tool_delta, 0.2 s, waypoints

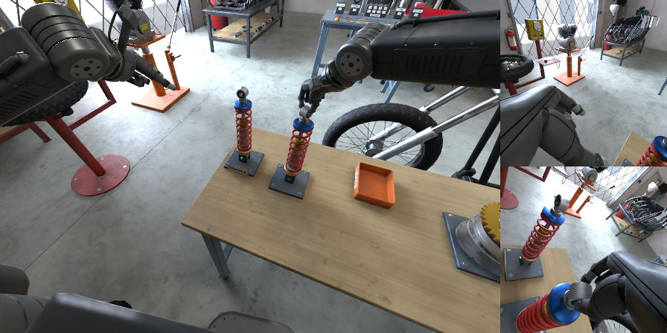R 151 304 462, 0 100 0, -32 0 95, 0, tips 9 32 103, 16 54 104, 5 36 54, -8 34 49, -18 34 45. L -200 213 456, 54 73 42, 61 0 -79, 43, tips 13 0 104, 13 -75 107, 5 -36 62, -8 -34 55, -18 -33 50. Base. Camera 615, 0 75 66, 100 0 0

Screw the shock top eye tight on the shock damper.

R501503500500500545499t510528486i500482493m500501499r500501498l500501498 L500499501500500500501t500500500i500496498m500500500r500500500l500500500 B500500500
